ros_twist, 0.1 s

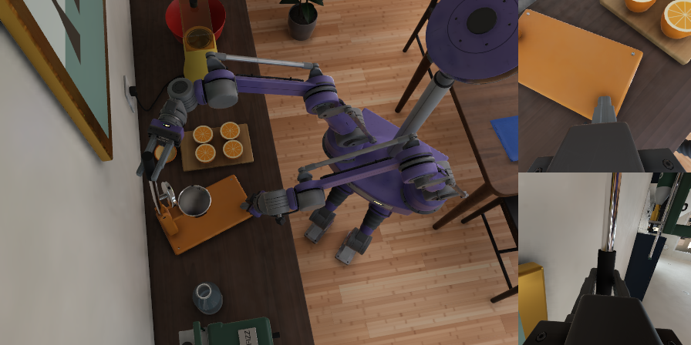R 593 -453 525, 94 33 6, -32 94 -6, 26. L 393 -318 37, 5 -48 -88, -100 -8 -1, 0. Camera 793 -13 1530, -33 -21 -92, -58 81 2

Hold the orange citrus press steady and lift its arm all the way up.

right_twist: {linear: {x: 0.000, y: 0.000, z: 0.000}, angular: {x: 0.01, y: -0.03, z: -0.01}}
right_gripper: {position: 0.066}
left_twist: {linear: {x: 0.000, y: 0.000, z: 0.000}, angular: {x: 0.00, y: 0.00, z: 0.00}}
left_gripper: {position: 0.000}
